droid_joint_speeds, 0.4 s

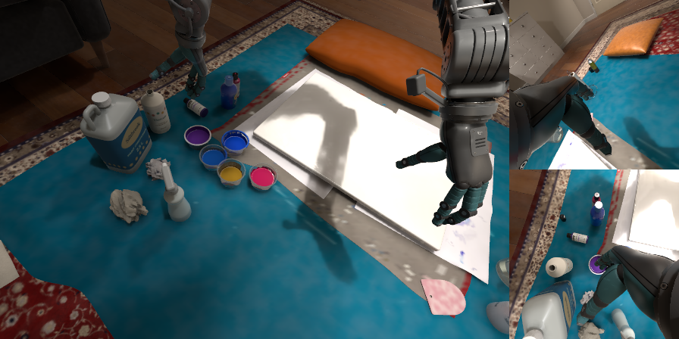R joints -30 56 -59 114 2 -62 -32, -18 -319 274, 6 -69 -72, -29 68 -68, 96, tips 15 -12 123, 21 106 124, 4 106 125, -13 107 122. L joints 0 12 -36 97 -14 -61 43, 453 79 357, 0 0 -100, -100 0 0, 96, tips 15 12 123, 21 -106 124, 4 -106 125, -13 -107 122. Torso joints 31. Base. Camera 554 -308 711, -50 24 -83, 28 95 11

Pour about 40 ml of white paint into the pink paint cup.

[0.07, -0.12, -0.28, -0.19, -0.04, -0.13, -0.52, 0.00, 0.000, 0.000, 0.000, 0.000, 0.000, 0.000, 0.000, 0.000, 0.000, 0.000, 0.000, 0.000, 0.00, 0.00, 0.00, 0.00, 0.00, 0.00, 0.00, 0.00, 0.000, 0.000, 0.000, 0.000, 0.000, 0.000, 0.000, 0.000, 0.000, 0.000, 0.000, 0.000, 0.000, 0.000, 0.000, 0.000]
